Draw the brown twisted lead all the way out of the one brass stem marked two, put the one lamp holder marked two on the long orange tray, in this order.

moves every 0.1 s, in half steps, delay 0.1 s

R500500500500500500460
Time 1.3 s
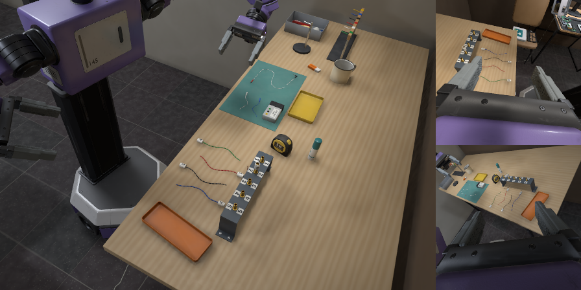C547 R427624374584547526517523404094e325643402 L525640477458546422412498547094e504612592

R518506509498502501460
R544518523496506502462
R574532540495512503500
R595542552495516503500
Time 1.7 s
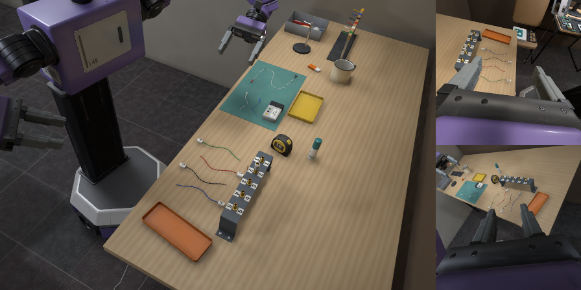C547 R431626375584548524515522404044e325643401 L525640477458546422412499547094e504612592

R608548560495518503500
R613552562495518503500
R616554563495518503500
R618554562493518503500
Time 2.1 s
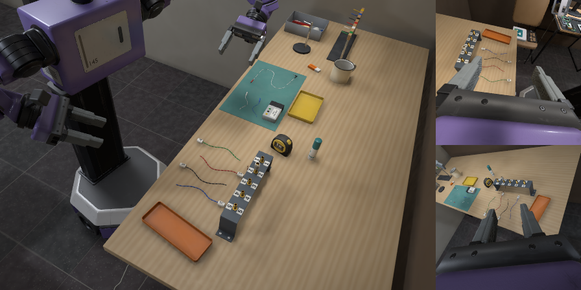C547 R449634384585551514505519402044e328639399 L525640477458546422412498547094e504612592

R619556559493520503500
R619556559493520503500
R618558557495520503500
R618558557494518501500
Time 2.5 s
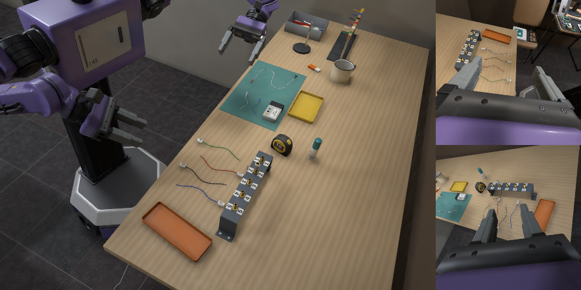C547 R469643394584554502493515401044e338627393 L525640477458547422412499547094e504612592

R617560555492518502500e632426480
R617562555492518502500
R618562553493518503500
R619564550494518501500
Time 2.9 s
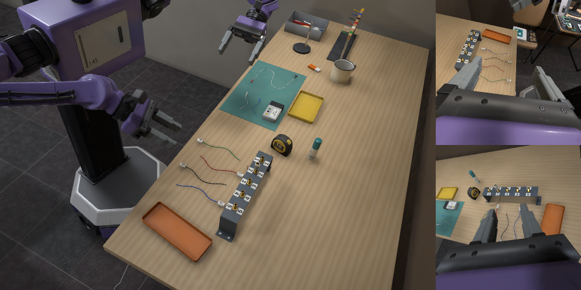C547 R489653402583556491483510402044e359614389 L525640477458547422412499547094e504612592

R619566546494520501500
R618566544494520501500
R618568539492520502500
R619572537492518502500
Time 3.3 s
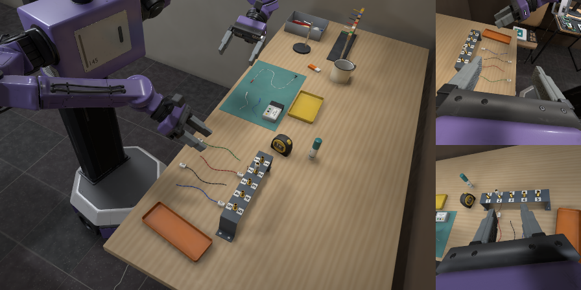C547 R508665409580557481472506404044e385611391 L525640477458547422412499547094e504612592

R614574530492518502500
R609574524495518503500
R594566516495516503500
R578558510495514503500
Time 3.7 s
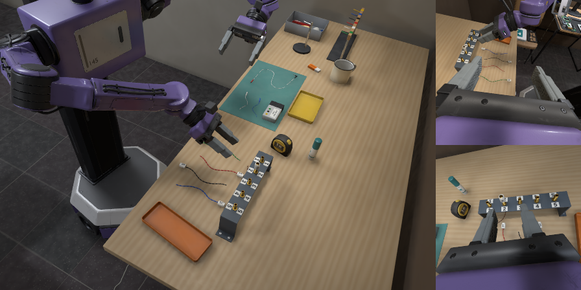C547 R527677414576558471463502407044e410616399 L525640477458547422412498547094e504612592

R554542506496510500500
R529524502
hold
hold
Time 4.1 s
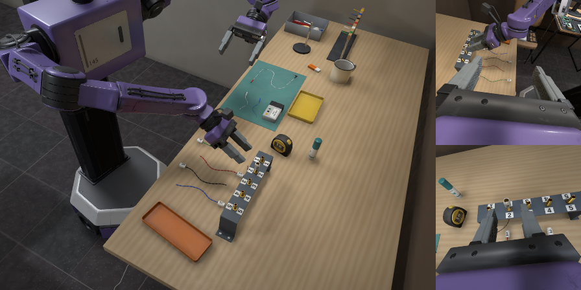C547 R536684415574557465458500409044e421622407 L525640477458546422412498547094e504612592

hold
hold
R523514492
R541526485
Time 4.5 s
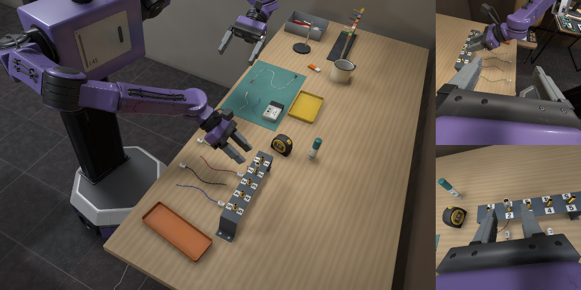C547 R536684415574557465458500409044e422622407 L525640477458546422412498547094e504612592

R557538480
R557538480
R545532483
R530522488
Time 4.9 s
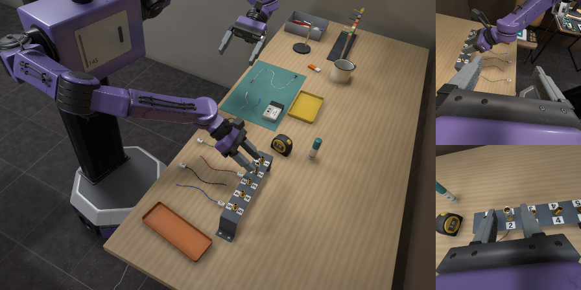C547 R545690411574557465458500409044e427628411 L525640477458546422412498547094e504612592

R516512492
hold
hold
hold
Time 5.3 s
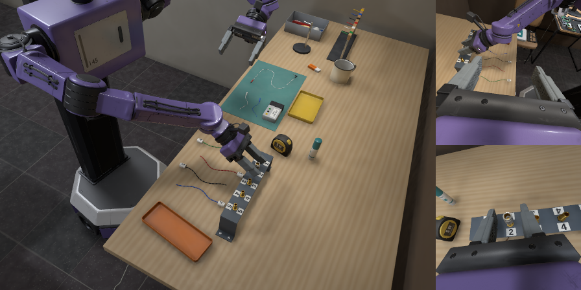C547 R548692410574557465458500409044e429632414 L525640477458546422412499547094e504612592

hold
R500500500500500500460
R500500500500500500460
R500500500500500500471
hold
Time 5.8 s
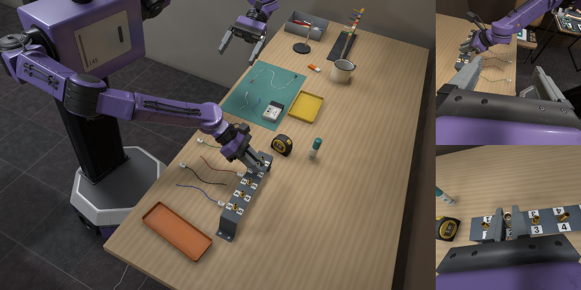C547 R548692410574557465458500409015e429632414 L525640477458546422412498547094e504612592

R498490501
R498474501
R500446500
R500420500
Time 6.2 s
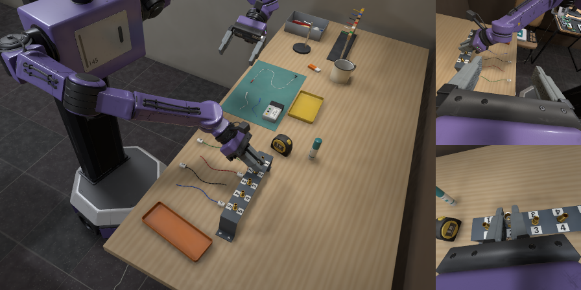C547 R548691410574557465458500409015e429632414 L525640477458546422412498547094e504612592

R500396500
R500378500
R500366500
R500362500
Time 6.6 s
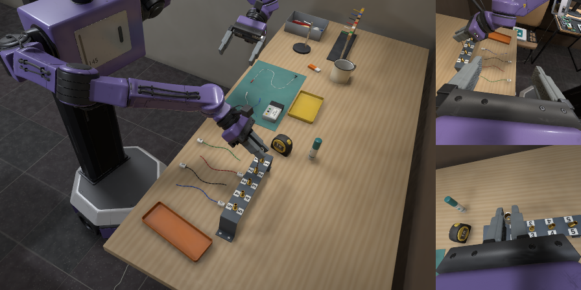C547 R548672410574557465458500409015e427623413 L525640477458546422412498547094e504612592

R500370500
R500388500
R498418501
R500452500
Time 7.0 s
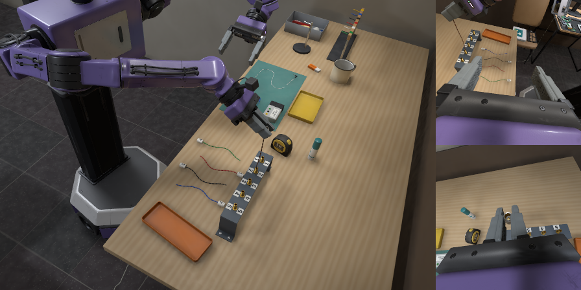C547 R548652410574557465458500409015e425614414 L525640477458546422412498547094e504612592

hold
hold
R500500500
hold
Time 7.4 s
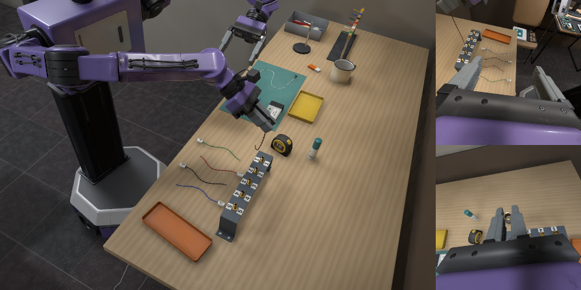C547 R548648410574557465458500409015e425612415 L525640477458546422412498547094e504612592

hold
hold
hold
R473504484501500502500
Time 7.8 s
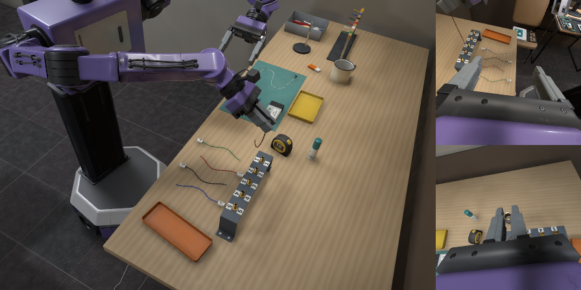C547 R548648410574557465458500409015e425612415 L525640477458546422412498547094e504612592

R445508468
R416510449502498504500
R398512438
R386514432503498505500
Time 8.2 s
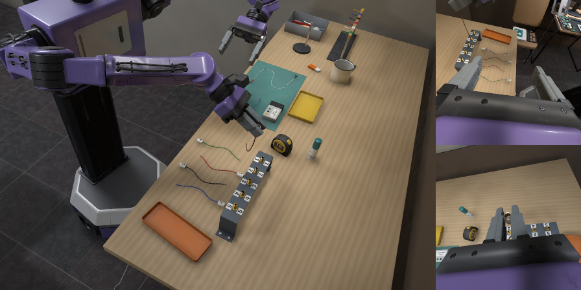C547 R541649406574558465458500409015e418610409 L525641478458546422412498547094e504612592

R383516429
R382516432503498505500
R383518429503498505500
R383520429503498505500
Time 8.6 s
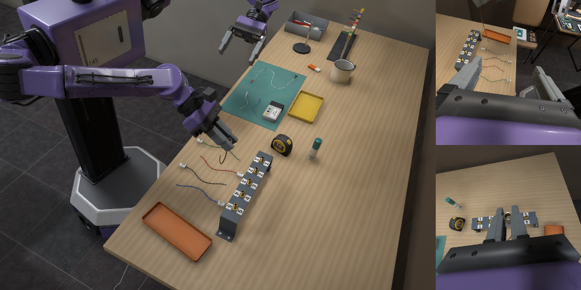C547 R520651394573560467459500409015e400608397 L525640477458546422412498547094e504612592

R383522429503498505500
R384530428
R387534429503498505500
R391544428
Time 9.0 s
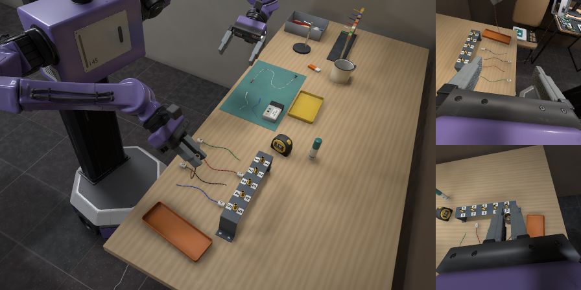C547 R500655382572562469460500408015e380611390 L525640477458546422412498547094e504612592

R396554430503498505500
R406570432
R422588437503498505500
R453606447503498507500
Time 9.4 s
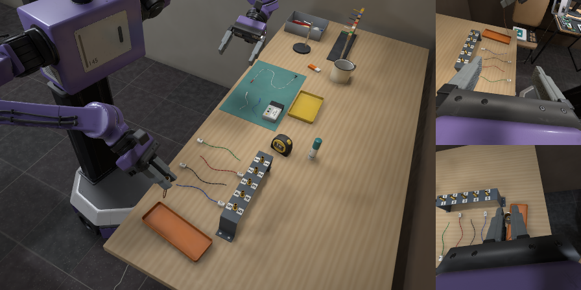C547 R484665371571564470461500408015e363618387 L525640477458546422412498547094e504612592

R487618458504498509500
R518620467507500514500
R541616474509500518500
R558602482511500519500
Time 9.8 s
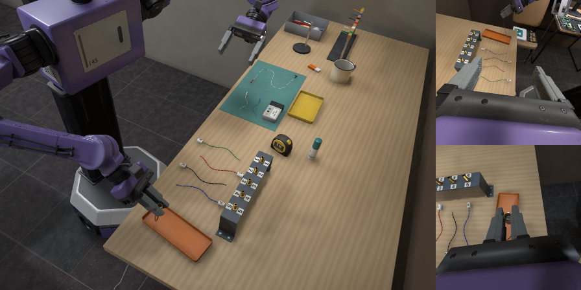C547 R481684363567569473462501407015e362623386 L525640477458547422412499547094e504612592

R565588487510500517500
R568574494509500515500
R565564498509500514500
R557558500509500514500
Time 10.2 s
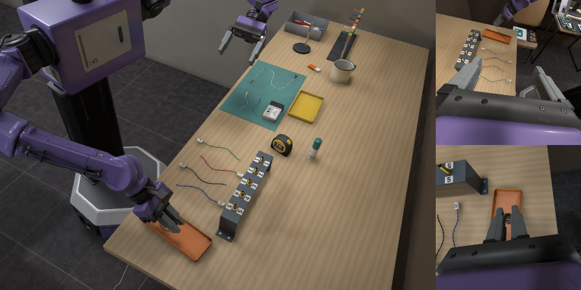C547 R492699361560577478462503407015e379625386 L525640477458547422412498547094e504612592

R547556500506500513500
R532554503504500509500
R523550502
R514542502
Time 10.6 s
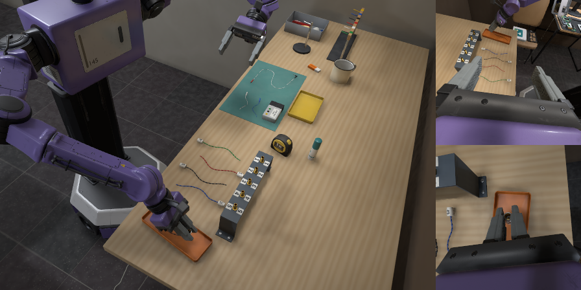C547 R499709361554582481462503408015e393630388 L525640477458546422412498547094e504612592

R509534500
R504522500
hold
R500504500
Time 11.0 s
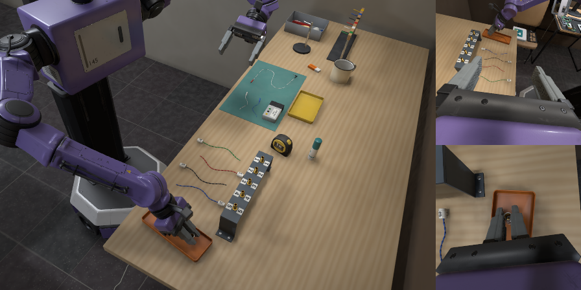C547 R501714361554582481462504408015e396634389 L525640477458546422412498547094e504612592

hold
hold
R498500501500500500523
hold
R500500500
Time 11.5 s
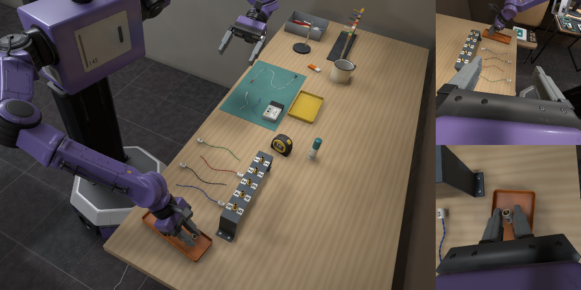C547 R500714361554582481462504408037e396634389 L525640477458546422412498547094e504612592

hold
R500488500
R500468500
R498440501497500495500
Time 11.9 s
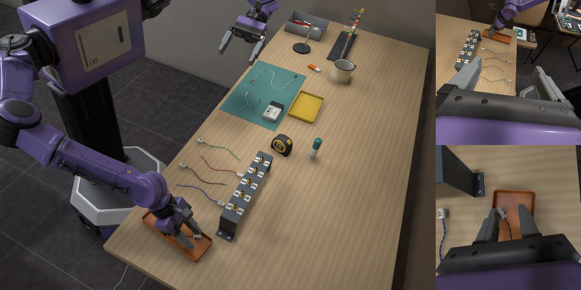C547 R500713361554582481462504408038e396634389 L525640477458546422412498547094e504612592

R492414502495500489500
R481396507490500483500
R464384513487500477500
R454386520486500476500
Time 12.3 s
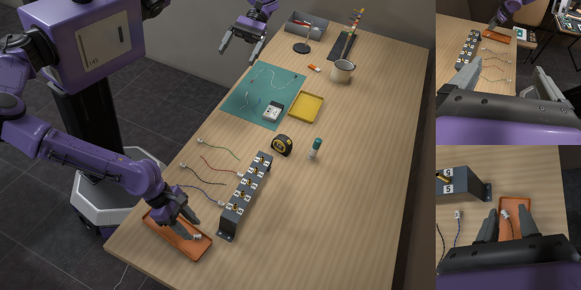C547 R499699361559577477462502408038e391628388 L525640477458546422412498547094e504612592

R446396521487500477500
R456420519490500483500
R473454513
hold
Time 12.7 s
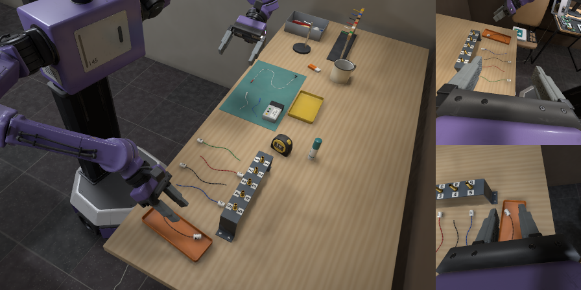C547 R491684364568568472462500408038e375621386 L525640477458546422412498547094e504612592

hold
hold
hold
hold
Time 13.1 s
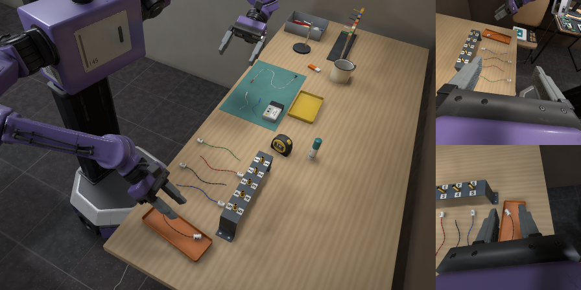C547 R490682365569567472462500408038e372621386 L525640477458546422412498547094e504612592

hold
hold
hold
hold
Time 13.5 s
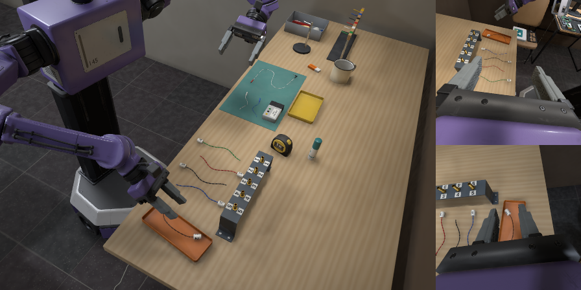C547 R490682365569567472462500408038e372621386 L525640477458546422412498547094e504612592

hold
hold
hold
hold
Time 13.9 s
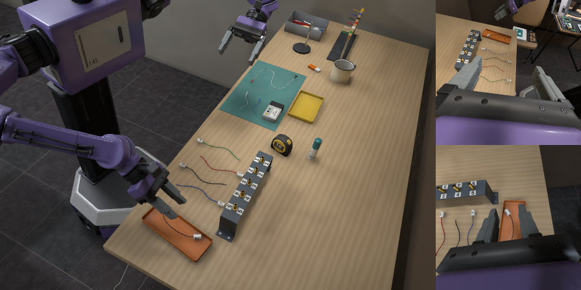C547 R490682365569567472462500408038e372621386 L525640477458546422412498547094e504612592

done
